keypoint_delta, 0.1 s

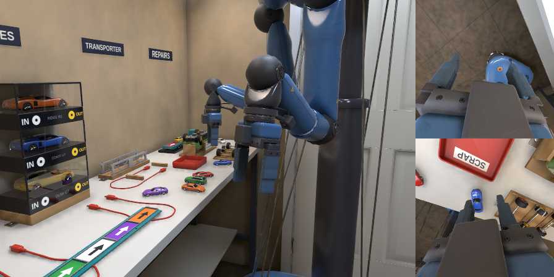R 17 261 1300, -2 100 0, -24 -1 97, 46. L 90 213 636, -12 98 -13, -41 7 91, 94. Base. Camera 356, 0 19 98, 100 1 0

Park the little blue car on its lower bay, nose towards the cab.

R524519487500499499511500501 L500500500 B500500500
